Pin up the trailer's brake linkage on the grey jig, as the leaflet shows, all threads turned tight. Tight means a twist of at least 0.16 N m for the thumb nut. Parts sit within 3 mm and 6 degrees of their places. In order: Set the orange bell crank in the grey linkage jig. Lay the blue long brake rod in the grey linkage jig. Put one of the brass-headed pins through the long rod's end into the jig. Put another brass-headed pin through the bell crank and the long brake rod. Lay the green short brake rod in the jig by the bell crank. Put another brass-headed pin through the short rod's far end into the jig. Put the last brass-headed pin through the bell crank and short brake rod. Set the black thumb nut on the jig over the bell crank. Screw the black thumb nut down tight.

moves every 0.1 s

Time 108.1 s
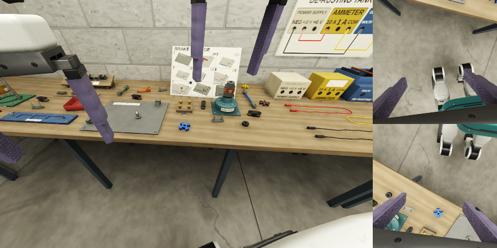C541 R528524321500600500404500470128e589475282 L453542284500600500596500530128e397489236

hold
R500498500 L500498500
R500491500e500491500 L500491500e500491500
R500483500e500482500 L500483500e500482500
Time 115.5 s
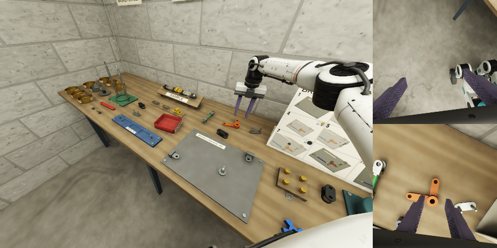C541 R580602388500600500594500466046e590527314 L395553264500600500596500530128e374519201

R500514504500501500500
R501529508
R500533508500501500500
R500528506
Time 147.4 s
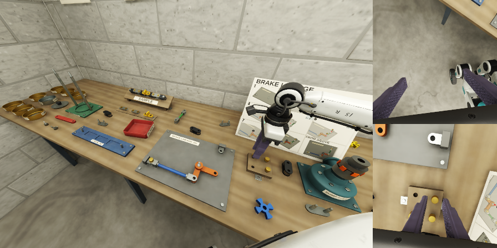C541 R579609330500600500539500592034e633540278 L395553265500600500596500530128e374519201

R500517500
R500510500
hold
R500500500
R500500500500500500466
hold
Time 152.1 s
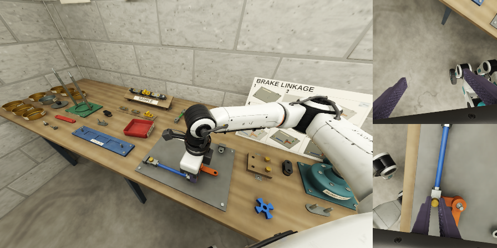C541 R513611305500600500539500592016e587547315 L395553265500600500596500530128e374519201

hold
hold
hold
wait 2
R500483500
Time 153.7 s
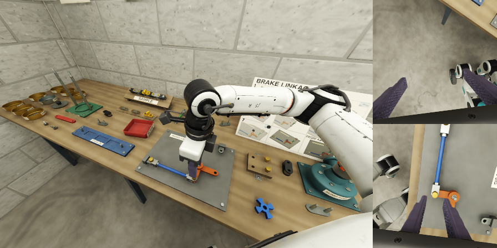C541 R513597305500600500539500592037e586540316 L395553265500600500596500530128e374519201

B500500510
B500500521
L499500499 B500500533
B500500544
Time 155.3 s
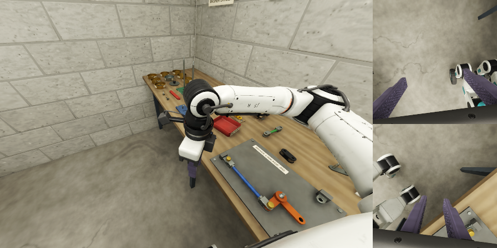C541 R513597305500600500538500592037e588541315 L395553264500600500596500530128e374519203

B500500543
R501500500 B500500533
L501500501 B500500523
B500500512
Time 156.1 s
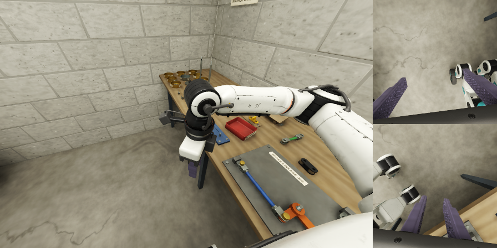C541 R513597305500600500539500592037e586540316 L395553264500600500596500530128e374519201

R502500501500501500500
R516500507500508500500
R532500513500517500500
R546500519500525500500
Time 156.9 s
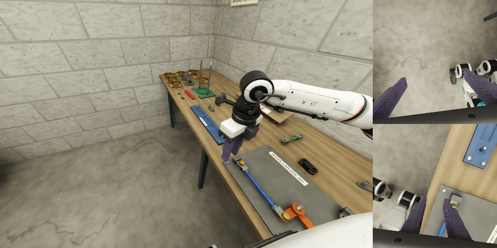C541 R548597320500600500587500549037e617540299 L395553264500600500596500530128e374519201

R560500525500532499500
R560500525500532499500
R559500526501532499500
R559500526501532499500
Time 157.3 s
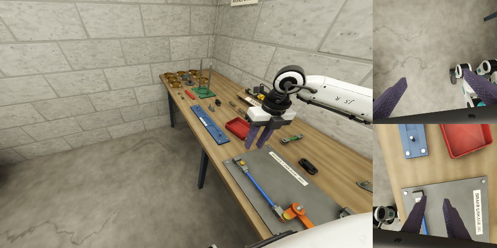C541 R575597331500600500600500501037e630539283 L395553264500600500596500530128e374519201

R559501525500532499500
R560501525500532500500
R560500525501532499500
R559500525501532499500
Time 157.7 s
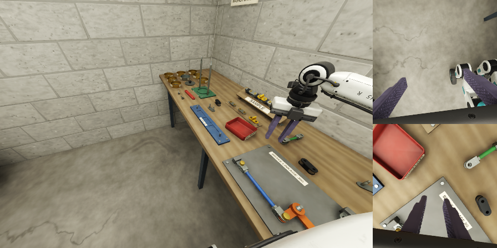C541 R598597340499600500591500459037e635538275 L395553264500600500596500530128e374519201

R559500526500532499500
R560500526500532499500
R559500526501532499500
R558500525501531499500e491498516 Le500500499
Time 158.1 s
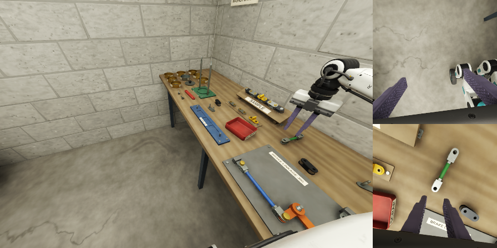C541 R628597353499600499556500417037e633538278 L395553264500600500596500530128e374519201

R554502524501529499500
R537507518501520498500
R518513509500510498500
R506509504501504499500
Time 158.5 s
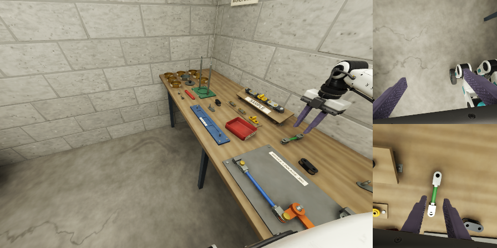C541 R642601358500600499532500405037e629538285 L395553264500600500596500530128e374519201

hold
R499500501
R499500501500499499500
hold
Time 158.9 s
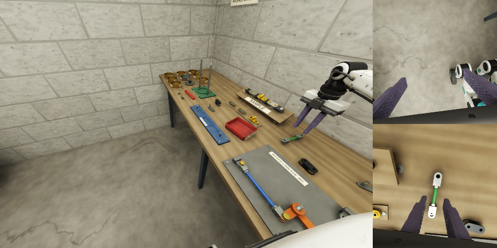C541 R642601359500600500532500405037e629539285 L395553264500600500596500530128e374519201

R499502501
R499515500
R498528499500501500500
R499532498
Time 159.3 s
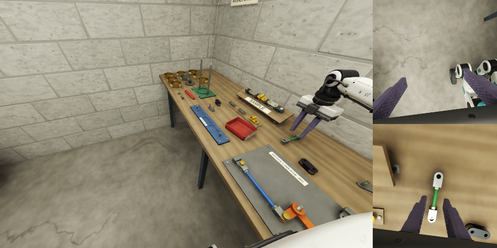C541 R641607359500600500532500405037e629540284 L395553264500600500596500530128e374519201

R499528499500501500500
R499523500
R499517500
R500509500
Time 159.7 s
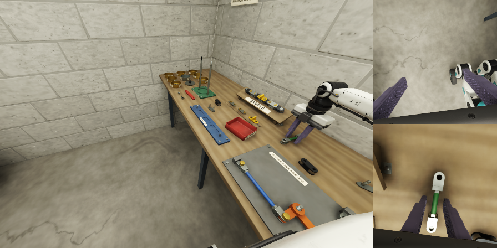C541 R641618358501600500531500405037e629542284 L395553264500600500596500530128e374519201

hold
R500500500
R500500500500500500463
hold
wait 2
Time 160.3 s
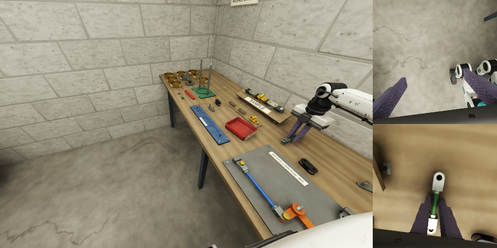C541 R641618358500600500531500405011e629543284 L395553264500600500596500530128e374519201

hold
hold
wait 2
R500483500
R498466500
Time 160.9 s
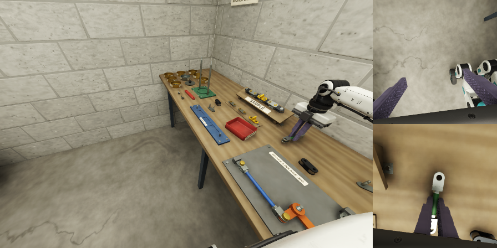C541 R641613358501600500531500405011e629542284 L395553264500600500596500530128e374519200

R490457498500497500500
R477460496500494500500
R460474493500490500500
R445489491500486501500
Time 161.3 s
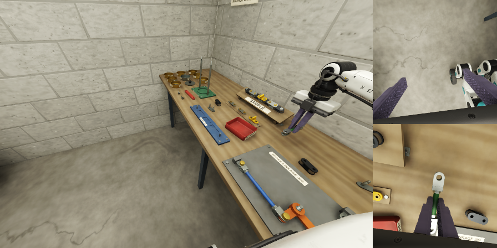C541 R627600356501600501542500409011e631539281 L395553264500600500596500530128e374519201

R437496490499484501500
R435497489499484501500
R435498489499483501500
R435498489499483501500e493499513
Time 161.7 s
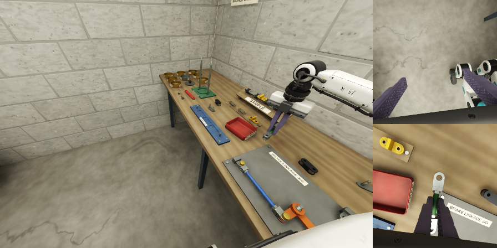C541 R600599351501600500563500423011e631539283 L395553264500600500596500530128e374519201

R434498490500484501500
R435497490500484501500
R435498489499483501500
R436498489499483500500
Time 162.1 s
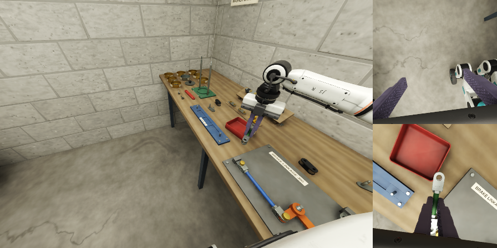C541 R571598347500600500581500441011e624540292 L395553264500600500596500530128e374519201

R436497489500484500500
R436497490500484501500
R436497490500484501500e464500529
R436497490500484501500e460499528
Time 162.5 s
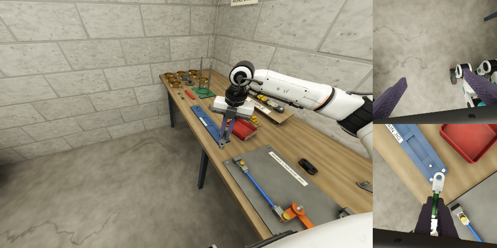C541 R543597342500600500593500463011e610541305 L395553264500600500596500530128e374519201

R436497489500484500500e455498527
R436498489500483500500e453498524
R436497490500483501500
R436496490500484501500
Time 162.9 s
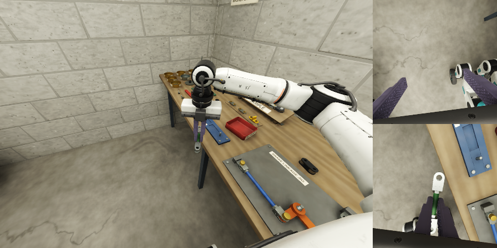C541 R515595337501600500599499487011e588540315 L395552264500600500596500530128e374519201

R437497490500484501500
R440498490501485501500
R453498492501488501500
R468498495500492501500
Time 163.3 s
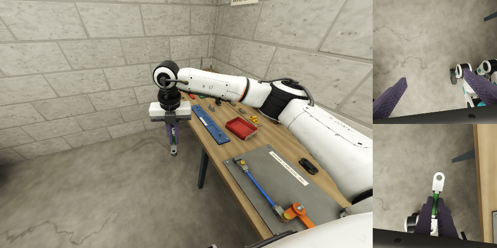C541 R492595333501600500600499508011e566539319 L395552264500600500596500530128e374519201

R484499498500496501500
R495499500
hold
hold
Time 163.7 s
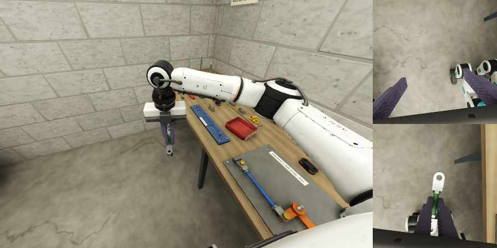C541 R489595333500600500600500510011e562538319 L395552264500600500596500530128e374519201

hold
hold
B500500498
B500500493
B500500485
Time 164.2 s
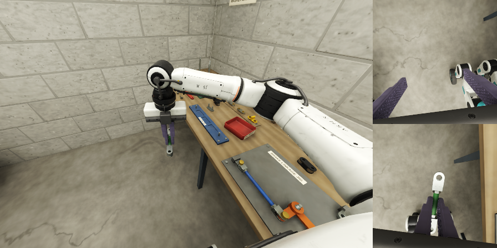C541 R489595333500600500600500510011e561538319 L395552264500600500596500530128e374519200

B500500477
L501500501 B500500469
R501499500 B500500462
B500500455
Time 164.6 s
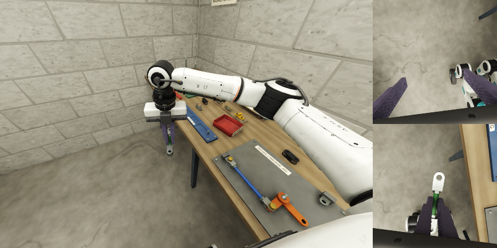C541 R489595333500600500600500510011e560538320 L395552265500600500596500530128e375519199

B500500449
B500500443
B500500437
R501500500 B500500432
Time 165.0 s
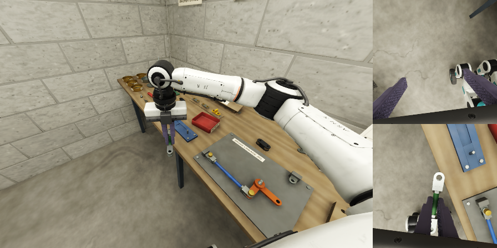C541 R489595333500600500600500510011e559538320 L395552265500600500596500530128e375519197

B500500428
L500500501 B500500425
B500500422
B500500420
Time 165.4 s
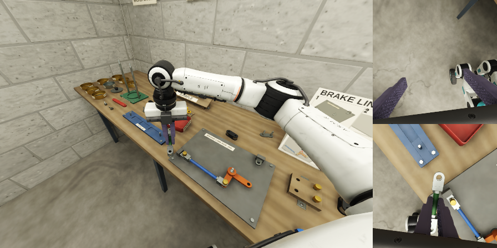C541 R489595333500600500600500510011e559539321 L395553265500600500596500530128e375519197

B500500418
B500500418
B500500418
B500500419
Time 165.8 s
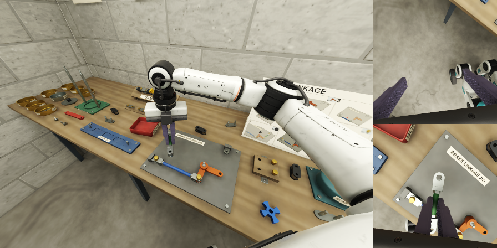C541 R489595333500600500600500510011e559539321 L395552265500600500596500530128e375519197

B500500421
B500500424
B500500427
B500500431
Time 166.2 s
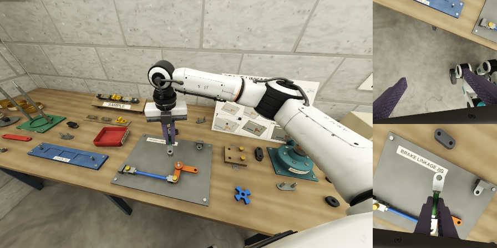C541 R489595333500600500600500510011e560539320 L395552265500600499596500530128e375519198

B500500435
B500500441
L500499499 B500500447
B500500453
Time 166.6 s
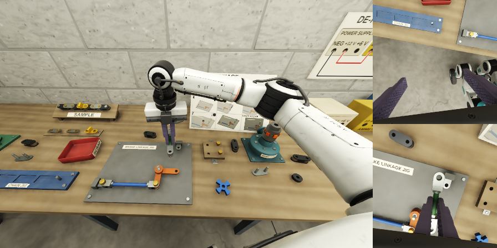C541 R489595333500600500600500510011e560539320 L395552265500600500596500530128e375518199

L500500499 B500500459
R499499499 B500500466
B500500474
B500500482
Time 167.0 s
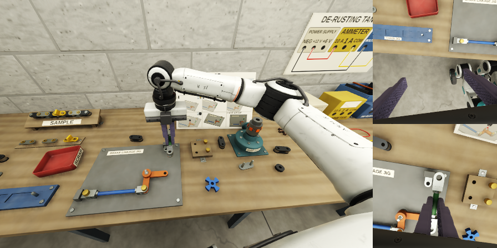C541 R489595333500600500600500510011e561539319 L395552265500600500596500530128e374519200

R499499500 L499500499 B500500490
hold
hold
hold
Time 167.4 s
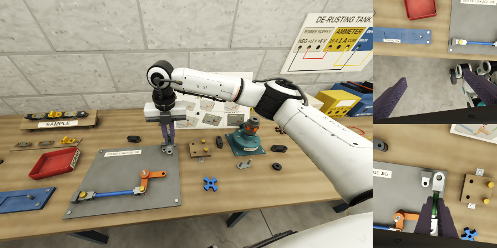C541 R489595333500600500600500510011e562539319 L395552264500600500596500530128e374519201

hold
R485504498
R470509495
R463517493
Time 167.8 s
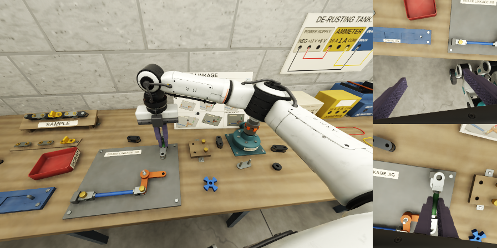C541 R480598332500600500600500510011e556539319 L395552264500600500596500530128e374519201

R464523494
R476525496
R490522499
R498513500
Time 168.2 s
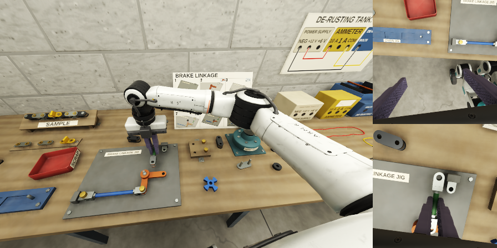C541 R472608330500600500600500510011e546544316 L395552264500600500596500530128e374519201

hold
R500499500500499500500
hold
hold
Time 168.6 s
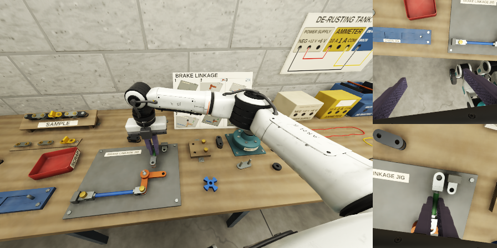C541 R472608330500600500599500511011e546544316 L395552264500600500596500530128e374519201

R501510500
R501519501
R500519501
R500512499
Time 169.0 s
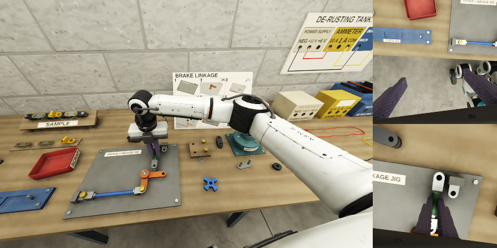C541 R472615330500600500599500511011e546547316 L395552264500600500596500530128e374519201

R500505494
R501500490
R502500488
R502500488
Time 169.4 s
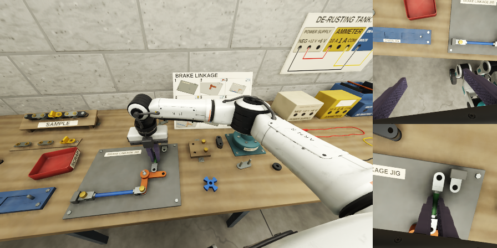C541 R472616326500600500599500511011e547548316 L395552264500600500596500530128e374519201

R503500489
R505500492
R509500496
R512500499
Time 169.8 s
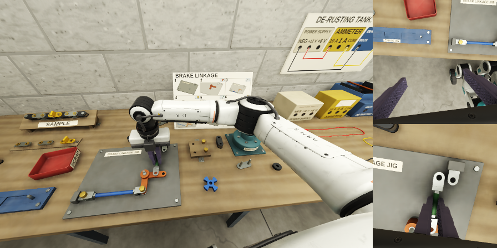C541 R475616324500600500599500511011e550549317 L395552264500600500596500530128e374519201

R512500501
R512500501
R512500501
R511500501
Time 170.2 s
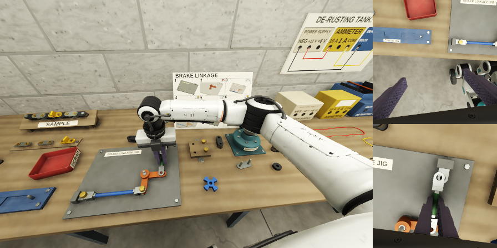C541 R480616324500600500599500511011e555549318 L395552264500600500596500530128e374519201

R507500501
hold
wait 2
R500500500500500500523
hold
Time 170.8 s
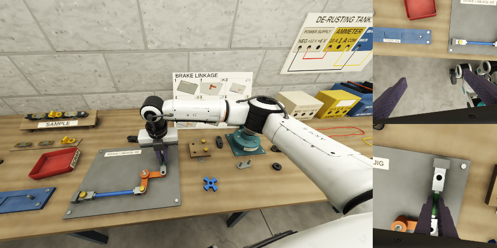C541 R482616324500600500599500511011e557549318 L395552264500600500596500530128e374519201

hold
hold
hold
hold
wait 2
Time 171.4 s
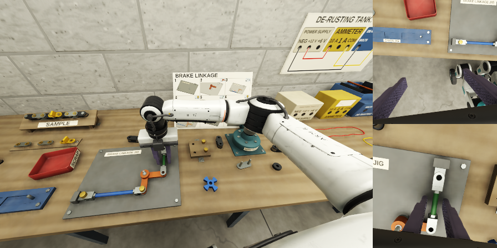C541 R482616324500600500599500511034e557549318 L395552264500600500596500530128e374519201

R500485500
R502471500
R511466503
R523470507
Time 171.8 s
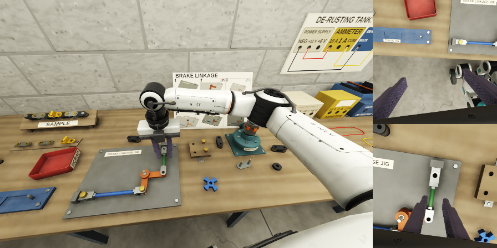C541 R485604325500600500599500511034e559544319 L395552264500600500596500530128e374519201

R538481512
R550493514
R556499516
R557501516
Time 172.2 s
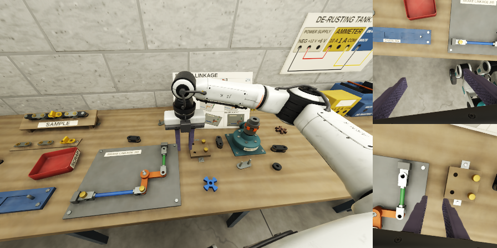C541 R507601332499600500599501511034e578542318 L395552264500600500596500530128e374519201

R555501515
R551501514
R537504510
R521506506
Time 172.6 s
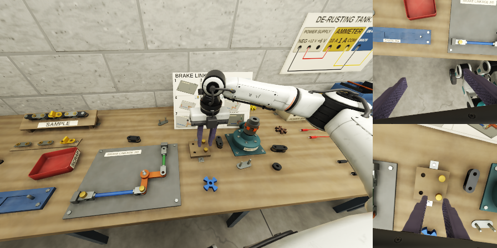C541 R526602337499600500599501511034e596543312 L395552264500600500596500530128e374519201

R508505503
R502502501
hold
hold
R500510499
